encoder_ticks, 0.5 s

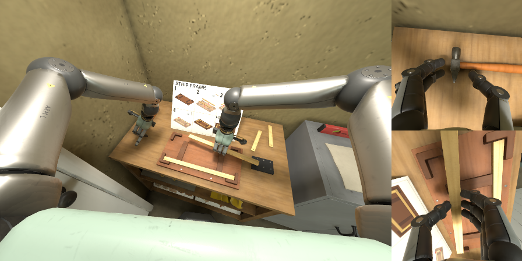R joints 98 23 -114 104 -69 3 11, 488 -97 93, -1 -1 -100, -93 36 1, 17, tips 0 -20 145, 23 15 146, 0 15 146, -23 15 146. L joints 99 25 -135 82 -72 -7 -45, 595 369 63, 9 49 -87, 98 -20 -1, 46, tips 0 33 145, 23 -31 147, 0 -31 146, -23 -103 129. Torso joints 779. Base. Head 5 52. Camera 132 7 679, 62 5 -79, 8 -100 0
3165,2308,751,3226,1269,2082,2169,17,0,-20,145,23,15,146,0,15,146,-23,15,146,3177,2337,512,2977,1232,1965,1532,46,0,33,145,23,-31,147,0,-31,146,-23,-103,129,779,0,0,2048,2101,2636

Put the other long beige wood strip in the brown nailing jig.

3119,2130,737,2996,1296,2124,2032,2,0,-4,139,23,8,144,0,8,144,-23,8,144,3178,2337,513,2978,1231,1965,1533,46,0,33,145,23,-31,147,0,-31,146,-23,-103,129,779,0,0,2048,2101,2635
